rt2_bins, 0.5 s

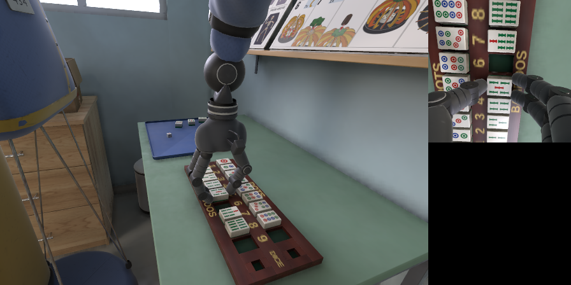R 536 -255 838, 0 0 -100, -100 -7 0, 37, tips 0 -31 177, 15 28 178, -15 29 178. Camera 406 -655 1141, 25 88 -40, 96 -26 3

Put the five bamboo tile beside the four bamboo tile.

0 128 128 128 128 128 128 175 128 124 128 128 133 128 128 132 128
